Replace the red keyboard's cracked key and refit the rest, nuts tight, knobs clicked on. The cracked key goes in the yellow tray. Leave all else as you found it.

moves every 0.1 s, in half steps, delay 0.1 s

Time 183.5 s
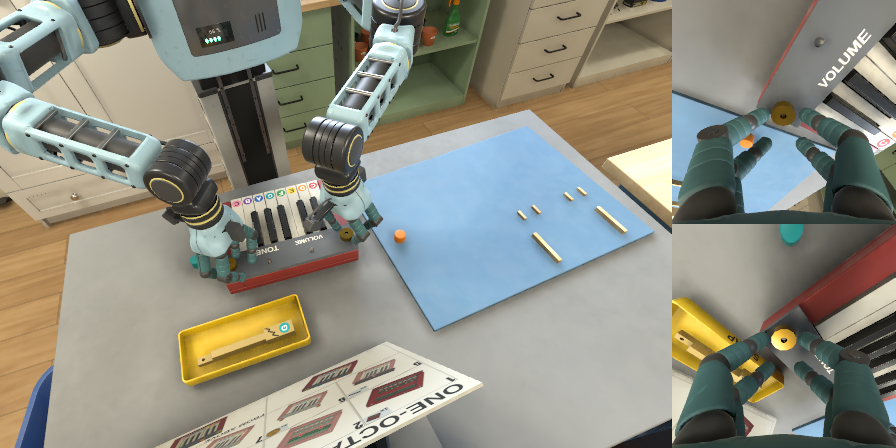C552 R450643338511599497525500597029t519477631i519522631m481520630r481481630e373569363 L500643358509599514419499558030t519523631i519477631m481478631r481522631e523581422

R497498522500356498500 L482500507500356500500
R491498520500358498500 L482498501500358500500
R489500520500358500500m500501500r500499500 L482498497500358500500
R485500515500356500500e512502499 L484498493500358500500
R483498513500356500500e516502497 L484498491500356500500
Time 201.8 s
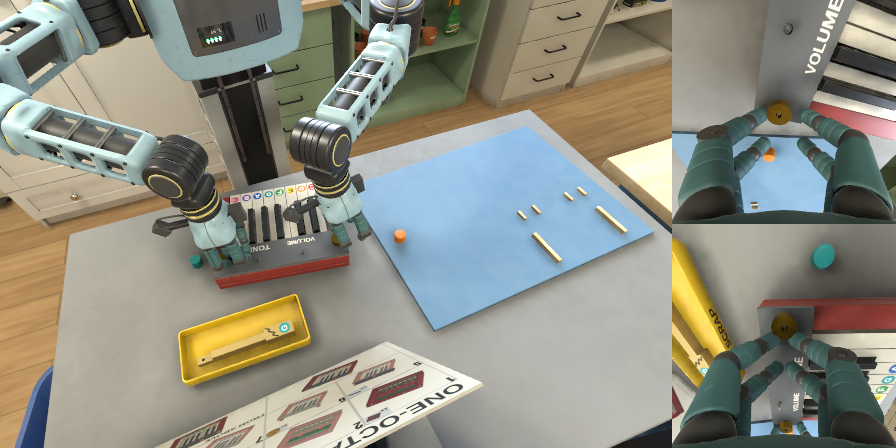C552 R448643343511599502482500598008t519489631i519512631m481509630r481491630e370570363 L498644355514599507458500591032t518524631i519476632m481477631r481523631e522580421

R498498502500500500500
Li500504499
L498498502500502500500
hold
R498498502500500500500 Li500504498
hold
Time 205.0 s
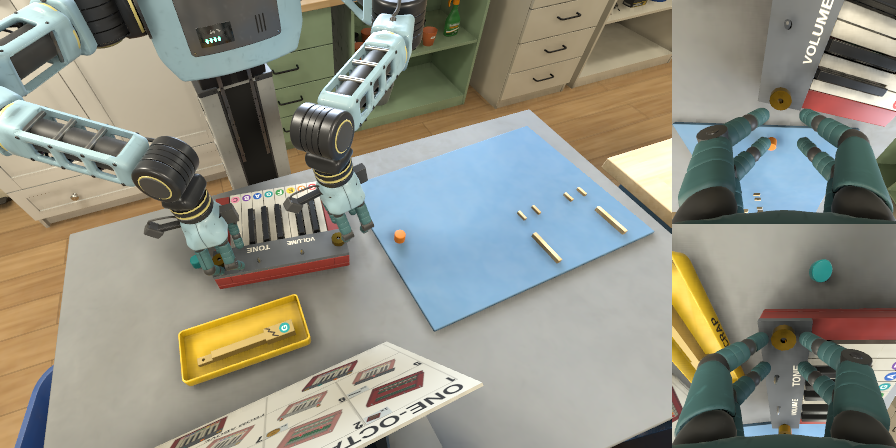C552 R445644343511599502481500598031t519476631i519524631m481523631r481477631e368570364 L500638355514599507458500591031t518524631i519477631m481477631r481523631e523578422

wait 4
Rt500511500i500489500m500489500r500511500
R500500504t500506498i500489497m500491498r500510498
Rt500503500i500496500m500497500r500503500
Rt500499500m500496501r500504501
Rt500499500m500498501r500502501
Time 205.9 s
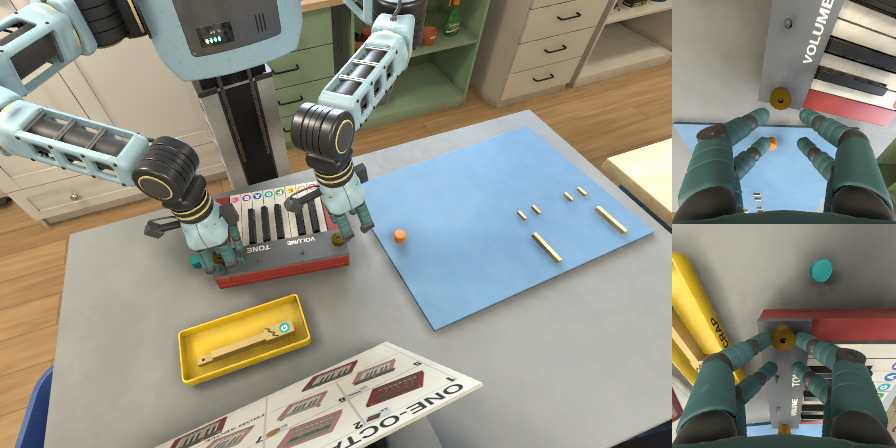C552 R445644343511599502481501598022t519480631i519518631m481516630r481484630e368571364 L500638355514599507458500591031t518524631i519477631m481477631r481523631e523578422

hold
Rt500506498i500491497m500493497r500507497
Rt500517494i500475489m500478489r500522489
Rt500526487i500463477m500466477r500534477
Rt500527486i500461474m500469477r500531477
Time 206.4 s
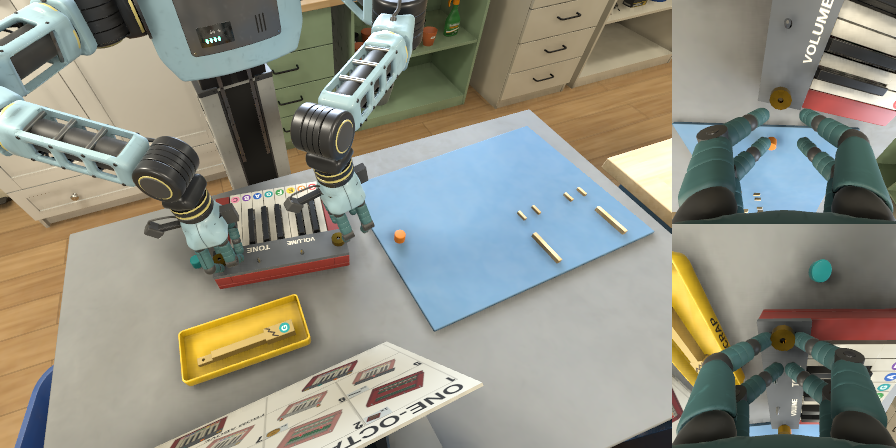C552 R445644343511599502481500598018t519482630i519516630m481506627r481495627e368571364 L500638355514599507458500591031t518524631i519477631m481477631r481523631e523578422

Rt500527486i500461474m500472479r500529479
Rm500472480r500528479
R500498502500508502500
R500498500500520502500
R500498498500532500500
R498498498500538500500
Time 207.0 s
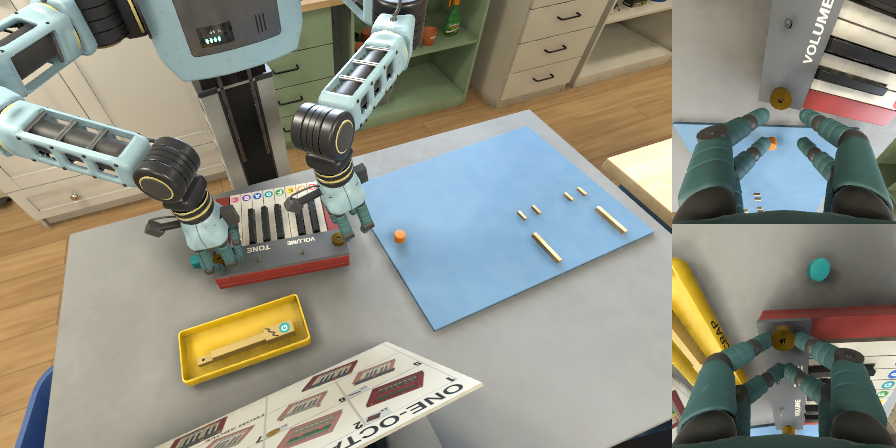C552 R445644342510599501487500599017t519483630i519516630m481505627r481495627e368571364 L500638355514599507458500591031t518524631i519477631m481477631r481523631e523578422

R498498496500540500500
R498498496500540500500
R500498498498534500500
R500498500498522500500
hold
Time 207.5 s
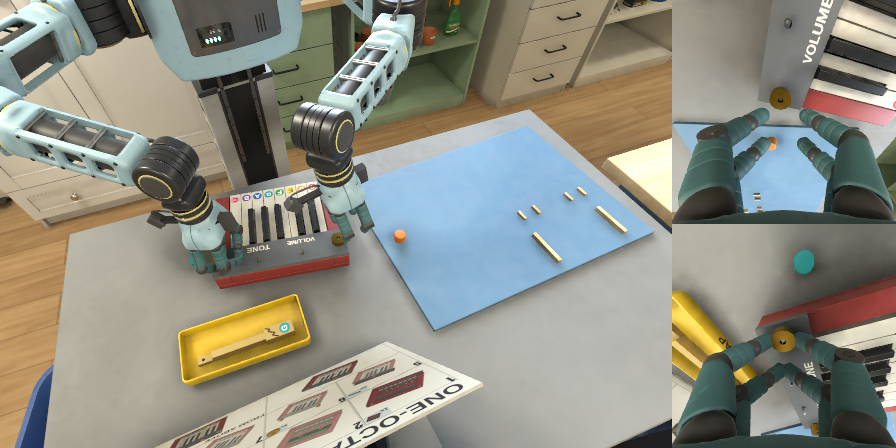C552 R445644341511599499513500599018t517482630i519516630m481505627r481495627e368571364 L500638356514599507458500591031t518524631i519477631m481477631r481523631e523578422

hold
R500498502500504500500
hold
Rt501521491i499468483m500478486r500522486
Rt501507498i500488496m500492496r500508496
Rt500499500i500501500m500501500r500499500
R502498502500506500500t500497500i500503500m500503500r500497500 L500500502500502500500
Rt500496500i500504500m500504500r500496500
hold
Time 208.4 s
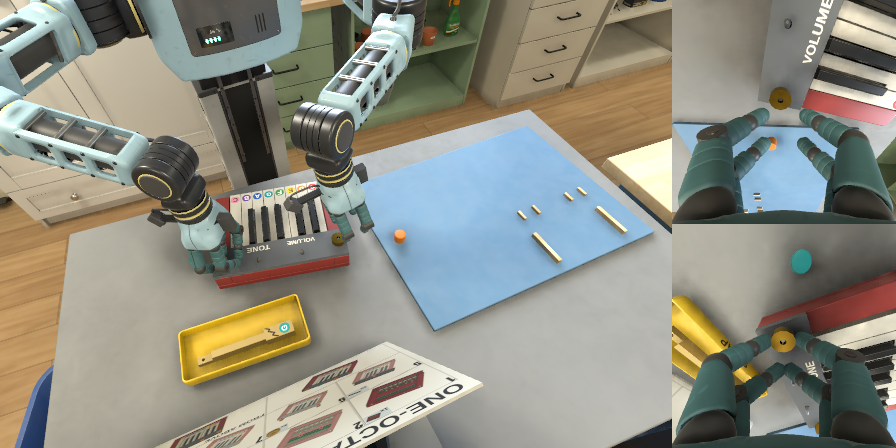C552 R445644341511599498516500599023t517480630i519519631m481507627r481493628e367570364 L500638355514599507459500591031t518524631i519477631m481477631r481523631e523578422

L502498504500502500500
R500498502500502500500t501501500m500507501r500492501
R500496502i500501500r500493501 L502498504500500500500
R500478504498496500500t501501500i500501500m500508502r500492502 L506498506500482500500
R498462506498484500500t501499500i500502500m500507502r500493502 L512498511500460500500
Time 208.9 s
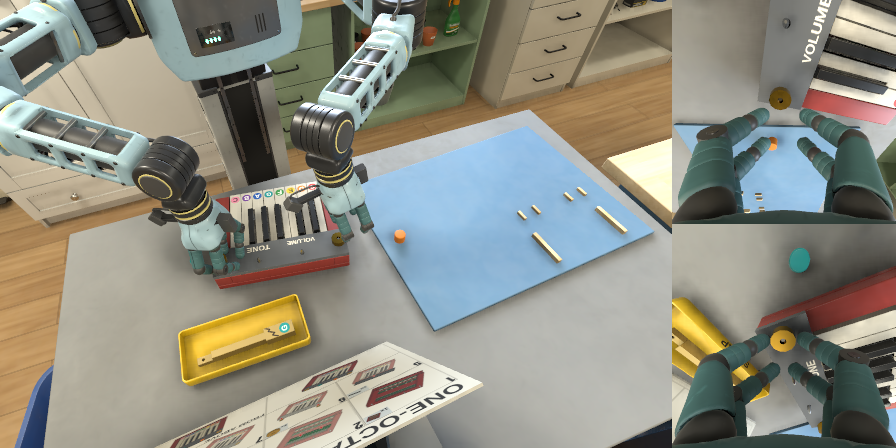C552 R445644341511599498518500598027t517478630i519521631m481514628r481486628e368570364 L500638355514599507460500592031t518524631i519477631m481477631r481523631e523578422

R493462512500458500500m500507502r500493502 L517498515500434498500
R489476518500430498500t501498501 L523500519500414498500
R481490525500400498500m500504501r500496501e484500505 L525500519502400498500
R475496529500380496500e480500507 L525500519502392500500
R471498531502368496500m500502501 L525498517502390500500
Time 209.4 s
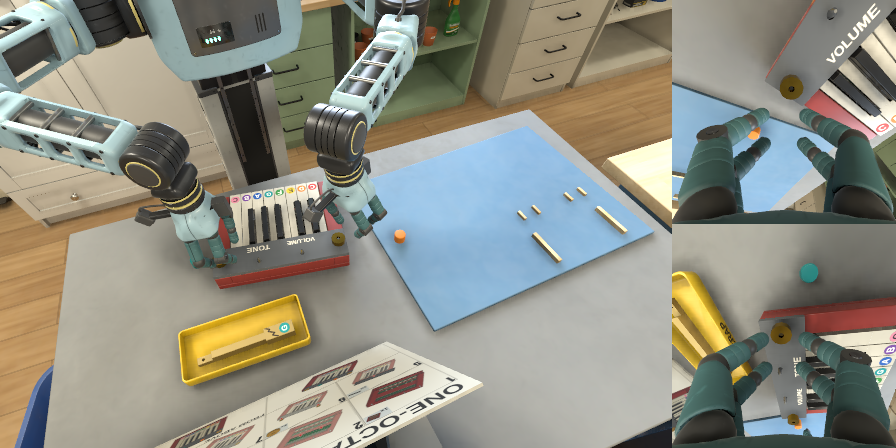C552 R443638343512599502484500599030t519477631i519523631m481522630r481478630e365569365 L503638358511599513423500564031t518524631i519477631m481477631r481523631e524578423

R467498529504364498500 L525498517502388500500
R463498526504362498500 L523498515502388498500
R461498522504360498500 L524500511502388500500
R459498520504360498500 L524500507502388500500
R459498516504360500500e500498500 L526500505502388500500m500499500
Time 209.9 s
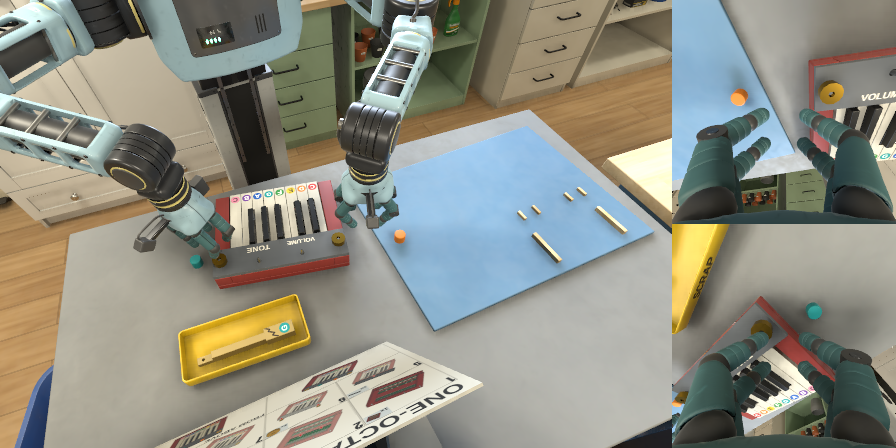C552 R436638349506599513409500542031t519476631i519523631m481524631r481477631e361570366 L507638361498598518401500488031t518524631i519477631m481477631r481523631e529580425

R459498512504362500500e500496500 L526498503502388500500
R460498508504362502500e504494498 L528498503502388502500
R462498504504362502500e506494498 L528498501502388502500
R464498500504360504500 L530498499500388502500
R466498499502362504500 L532500497500390502500
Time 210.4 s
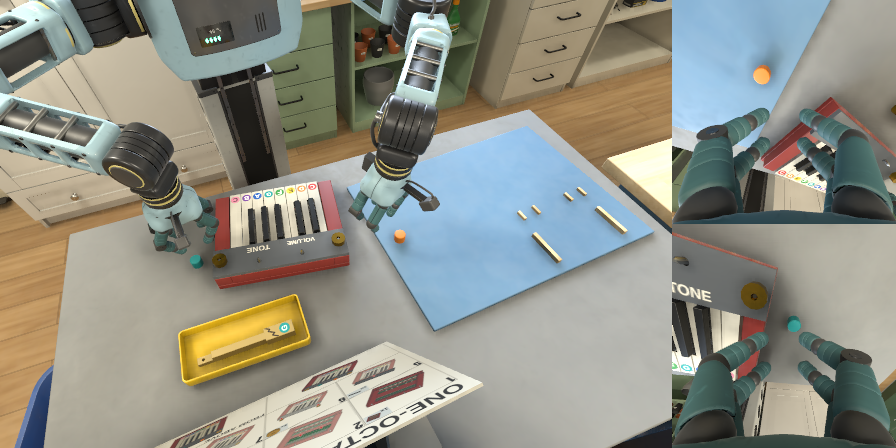C552 R427638351491599515416500446031t519476631i519523631m481524631r481477631e360570367 L513638361484598512440500420031t518524631i519477631m481476631r481523631e535581430

R470500497502368504500 L532500497500394502500
R476510497502388504500 L528510497500408502500
R482522497502412504500 L524522499500428502500
R490542500502446502500 L516536499500454502500
R496556502 L508542500500476500500
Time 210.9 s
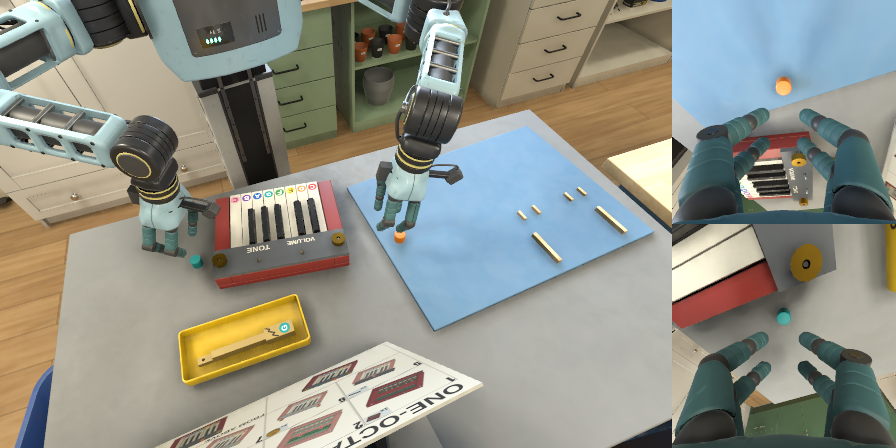C552 R420640350480598502489500401031t519476631i519523631m481524631r481477631e359570367 L519640359479598498508500400031t518524631i519477631m481476631r481523631e542583436

R500546502500490500500 L502534502500490500500
hold
hold
hold
hold
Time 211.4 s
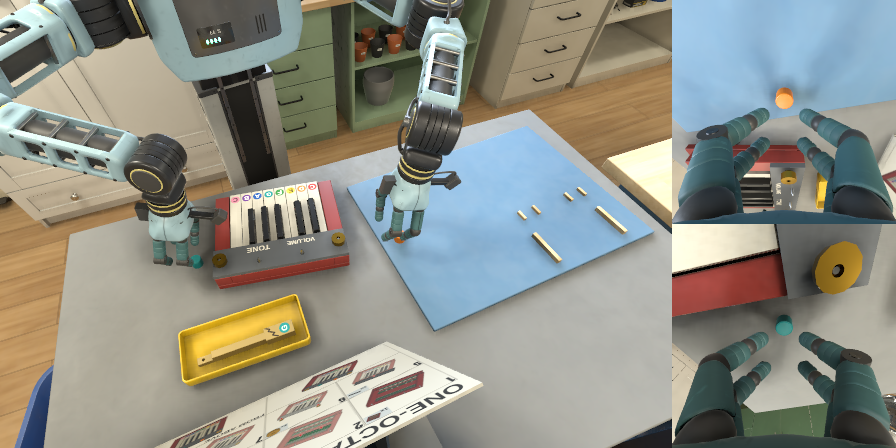C552 R420647349480598500502501400031t519476631i519523631m481524631r481477631e359573367 L520646359479598496519500402031t518524631i519477631m481476631r481523631e542586437

hold
R500500502
hold
R498500502 L500498502
R498500502
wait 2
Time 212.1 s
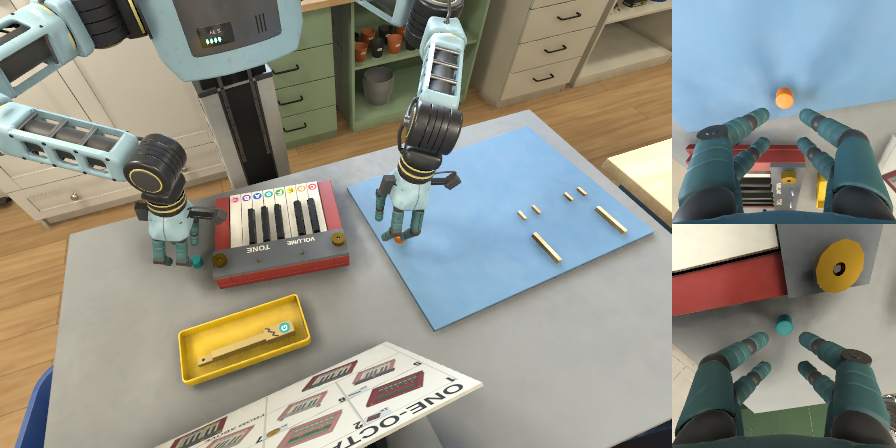C552 R420648349480598500501501400031t519476631i519523631m481524631r481477631e359573367 L520645359479598496519500402031t518524631i519477631m481476631r481523631e542586437

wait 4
R498512502 L500514502
R496528502 L502528502
R496538502 L502538502
R498536502 L502536502
R500524502 L502524502
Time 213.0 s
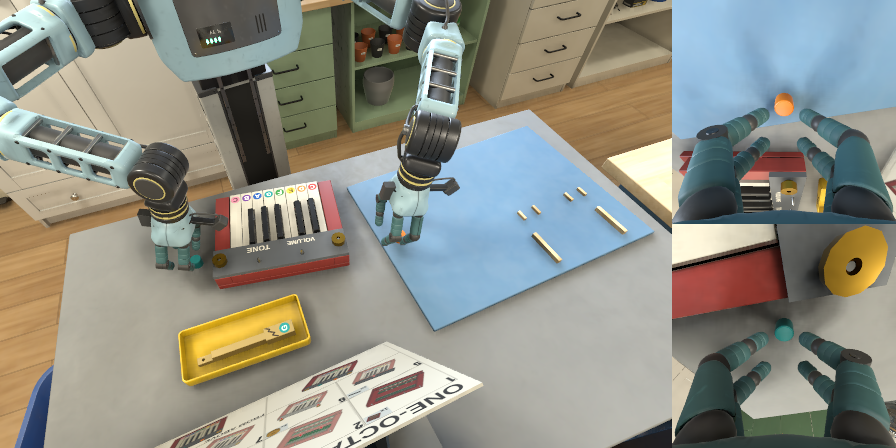C552 R419652349480598500501501400031t519476631i519523631m481524631r481477631e360574367 L520650359479598496519500402031t518524631i519477631m481476631r481523631e541588437

hold
R500502502 L500504504
hold
hold
hold
hold
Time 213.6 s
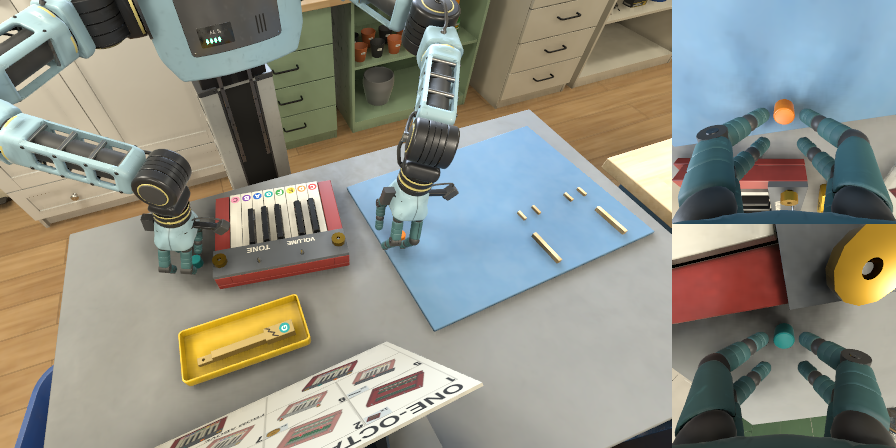C552 R419654349480598500501501400031t519476631i519523631m481524631r481477631e360575366 L520652359479598496519500402031t518524631i519477631m481476631r481523631e541589437

Rt500506500i500494500m500494500r500505500 Lt501494500i500506500m500505500r500494500
Rt500503500i500498500m500498500r500502500 Lt501488500i500511500m500511500r500489500
Rt500507498i500491498m500490498r500509498 Lm500511500
Rt500506500i500495500m500495500r500504500 Lt500496498i500506498m500506498r500493498
Rt500505500 Lt500492496i500514494m500511495r500488495
Rt500498501i500502501m500497501r500502501 Lt500487493i500523489m500517491r500482491
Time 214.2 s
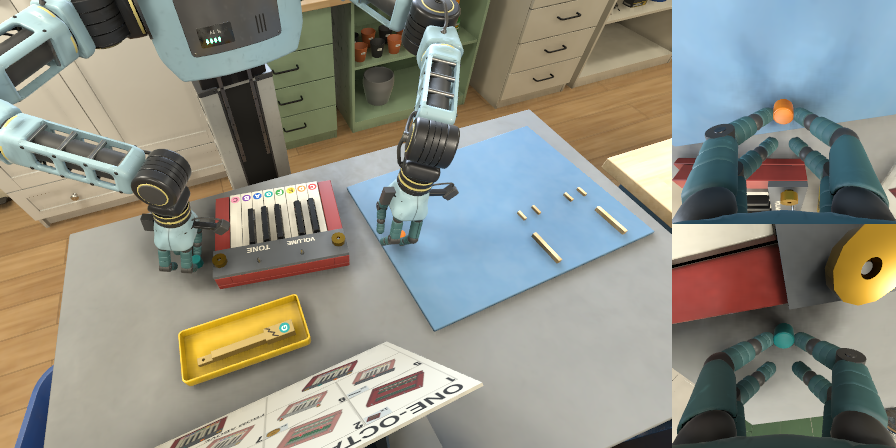C552 R419654349480598500501501400018t519483631i519518631m481516630r481483630e360575367 L520652359480598496519500402018t519516631i519482632m481486630r481513630e541589437

Rm500496500r500503501 Lt500486494m500516492
Rr500504501 Lt500485494i500523490m500512495r500488494
Rt500503499i500497499r500501500
Rt500509497i500488496m500491496r500509496
Rt500505500i500495500m500499500r500502500
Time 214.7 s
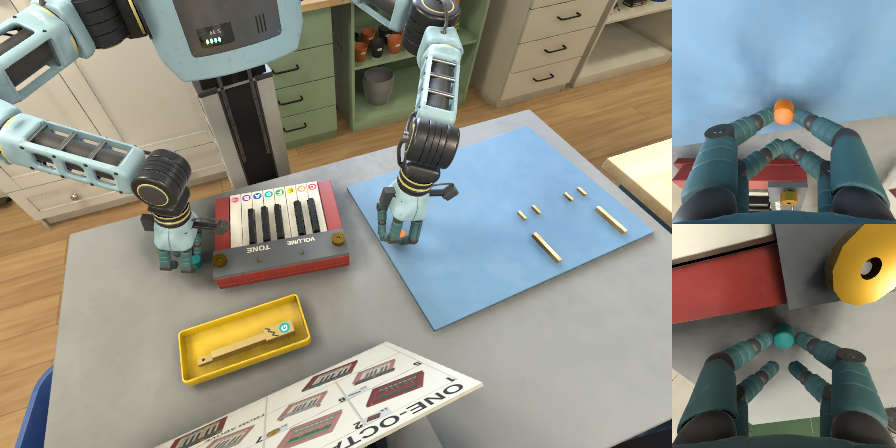C552 R419654349480598500501501400020t519482631i519518631m481512631r481486631e360575367 L520652359479598496519500402015t519515630i519484631m481494627r481505627e541589437

Rt500502499i500496499m500497499r500504499
Rt500507498i500488496m500492497r500509497
Rt500513495i500479491m500484492r500517492
Rt500514494i500477490m500483491r500518491 L500498502
R500494502t500515494i500477490m500484492 L500496502
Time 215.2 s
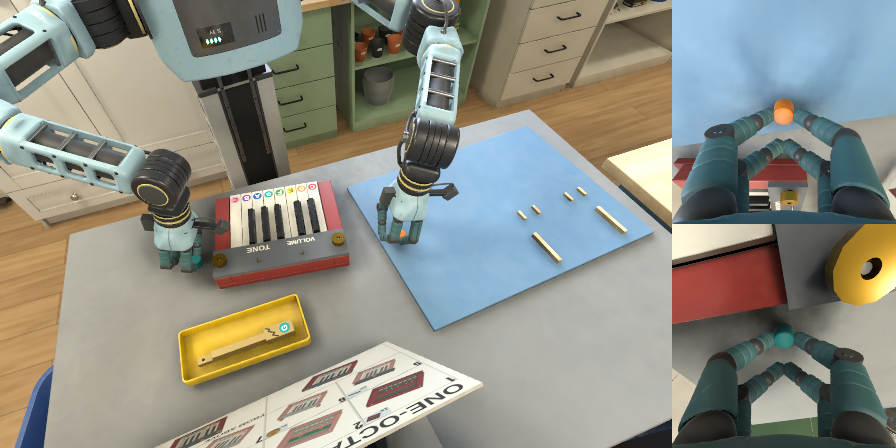C552 R419654349480598500501501400016t519484631i519516631m481506628r481494629e360575367 L520652359479598496519500402015t519515630i519484631m481494627r481505627e541589437

R500488502r500516492 L500492502
R500468502i500477489e498484500 L500486502
R500448502500502500500e496476502 L500480504e498494494
R500420502500506500500 L500466504e502486498
R502406502500516500500 L500452504
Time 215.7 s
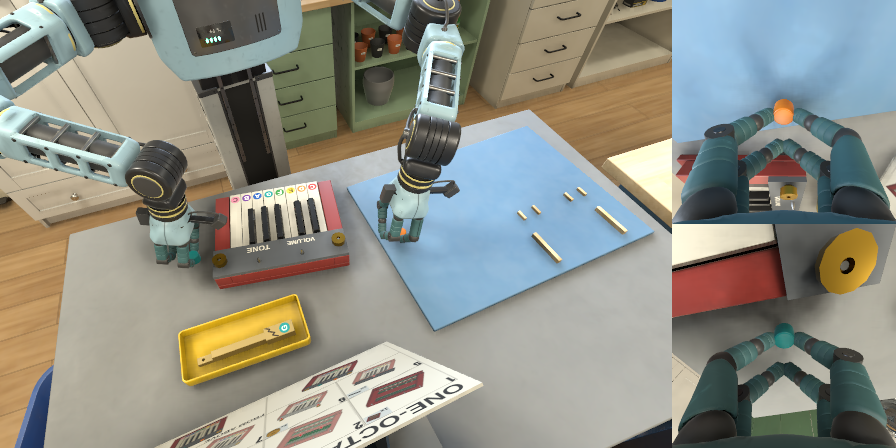C552 R419649349480598500501500400015t519485630i519516631m481505629r481495629e359573367 L520650359479598496519500402015t519515630i519484631m481494627r481505627e541588437

R508416504500544500500 L498438502
R514442505500576502500 L492432500t500486495i500524489
R522470505500606502500 L478440497
R528486503500624502500e522496491 L464452492
R532494501500634500500 L444470488
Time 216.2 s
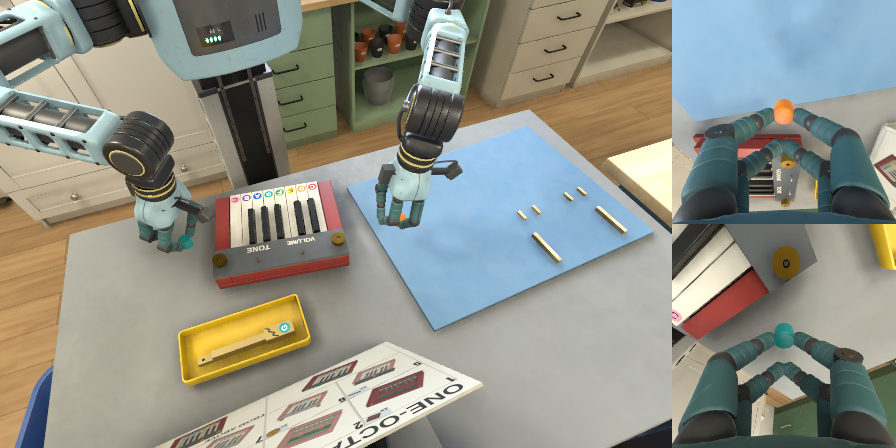C552 R422635350482598509457500410015t519485630i519516631m481505629r481495629e359569367 L518638359480598496519500402015t519515630i519484631m481494627r481505627e542583437

R534496499500638500500 L427482483
R536498498500640498500 L413492480
R538498496500640500500 L403496478
R540498490500640500500e500500500 L399496478
R541496488500638500500e500498500 L399496478
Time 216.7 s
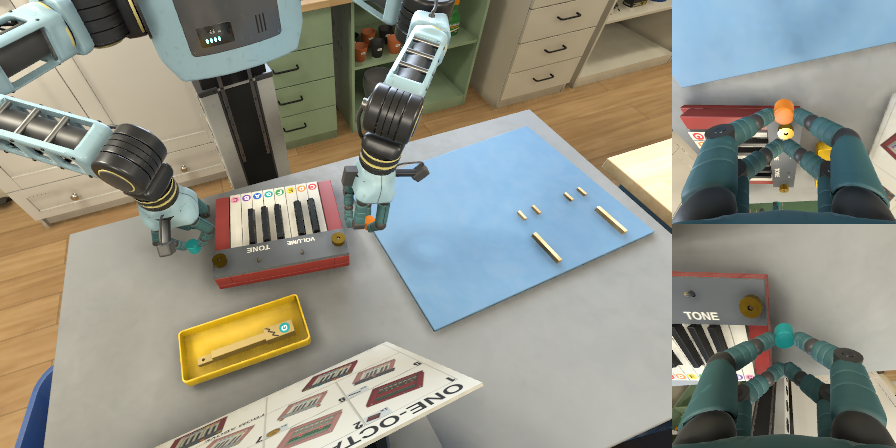C552 R430635349498598520401500488015t519485630i519516631m481505629r481495629e361570366 L502635354480598496519500402015t519515631i519484631m481494627r481505627e536582431

R541496482500638500500e496496502 L399496478
R539496482498638498500e496498502 L401498478
R535498477498638500500e496496502 L407502476
R531498477500632500500e502490500 L417506476
R527498479500614498500e506492498 L433508477
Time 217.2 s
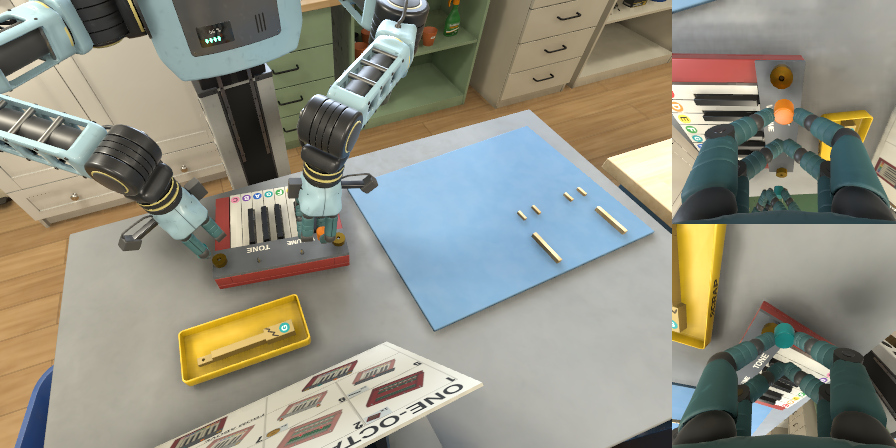C552 R438635344515598512436500577015t519485630i519516631m481505629r481495629e360569367 L481635348480598496519500402015t519515631i519484631m481494627r481505627e523581422

R521496483500590498500 L451510482
R512496491500556500500 L470508489
R506496496500528500500
hold
hold
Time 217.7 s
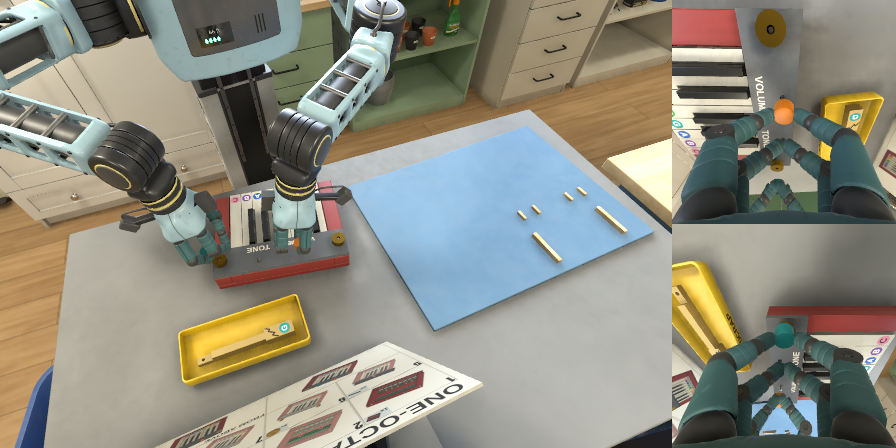C552 R442635341520598504482500598015t519485630i519516631m481505629r481495629e360568367 L473637345480598496519500402015t519515631i519484631m481494627r481505627e514582418

hold
hold
hold
L502498504
hold
hold
L502498504
hold
L502498504
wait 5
L502506506
L504514506
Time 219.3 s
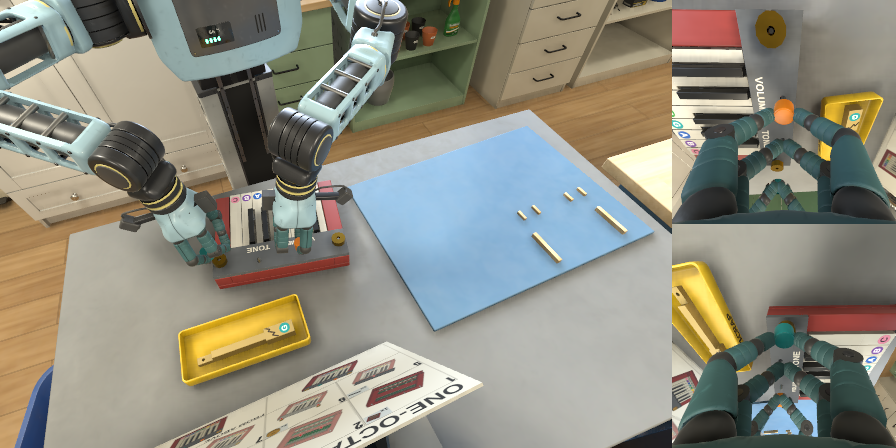C552 R442634341520598504482500598015t519485630i519516631m481505629r481495629e360568367 L473637345480598496519500402015t519515631i519484631m481494627r481505627e514582418

L504518506
L502518504
L502512504t499486495i501524489
hold
Li501524489
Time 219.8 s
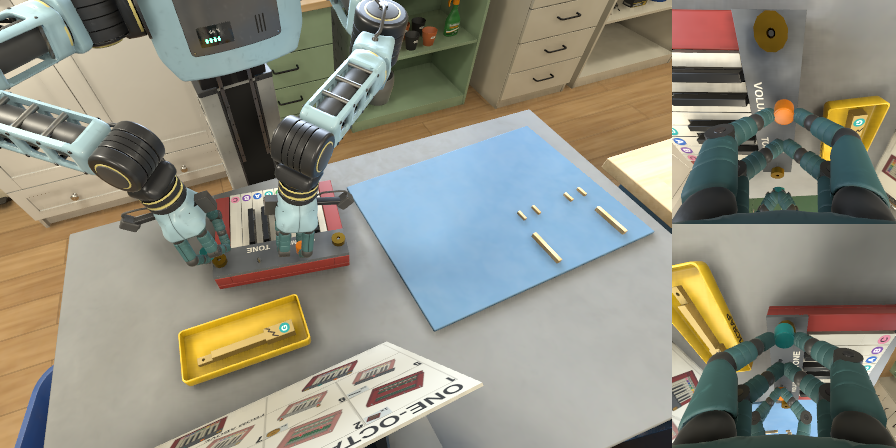C552 R442634341520598504482500598015t519485630i519516631m481505629r481495629e360568367 L474640345480598496519500402015t519516631i519484631m481494627r481505627e514583419

hold
hold
L500500504t501480490i501532481m500519488r500481488
L500502504t501477489i501534479m500521486r500478486
Lt500476489i501535478m500522486r500477485
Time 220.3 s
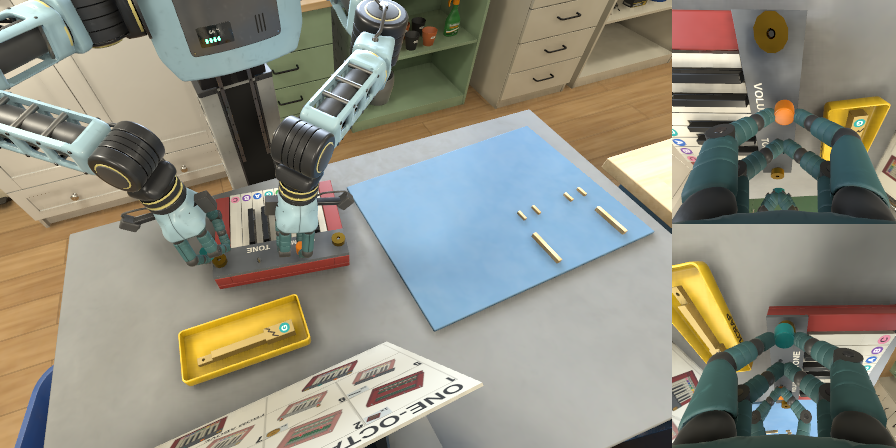C552 R442634341520598504482500598015t519485630i519516631m481505629r481495629e360568367 L474641345480598496519500402015t518515631i519485631m481494627r481505627e514584419

L502504504t500476488i501537476m500523485r500476484
L502508504i501537476
L502516504i501537476
L502522504i501537476
L502524504
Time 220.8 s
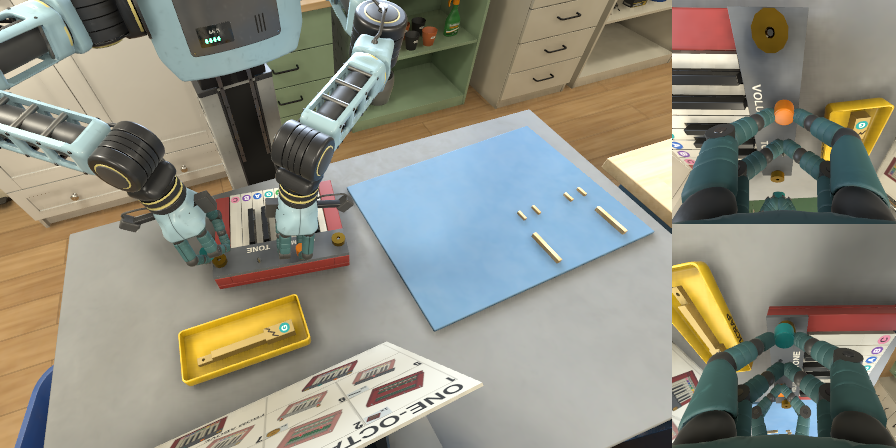C552 R442634341520598504482500598015t519485630i519516631m481505629r481495629e360568367 L473642345480598496519500402014t519515630i519485631m481494627r481504627e514584419

R502500502 L502524504
Lt500475488i501537476m500525484r500475483
Lt500472485i500538475m500527481r500473480
Lt500470484i500540473m500528480r500472479
Rt500513495i500476488 Lm500528479r500471478
Lt500470484i500540472m500529479
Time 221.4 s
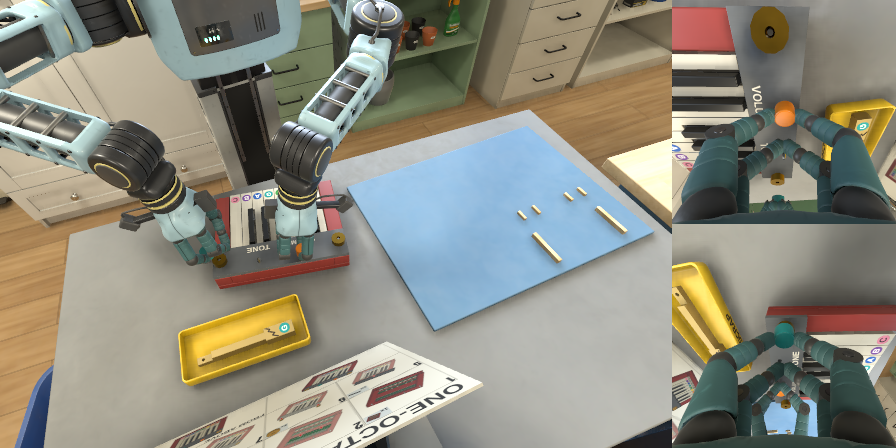C552 R441634341520598504482500598015t519485630i519516631m481505629r481495629e361568366 L473643345481598495519499402014t518516630i519486630m481495627r481504627e513585419

L502514502t500484493i500523489m500516491r500484490
L502504502t501500500i500499500m500499500r500501500
L502498504t500502500i500498500m500498500r500502500
L502496504t500504500i500496500m500496500r500504500
L502494504t500508500i500493500m500489501r500512501
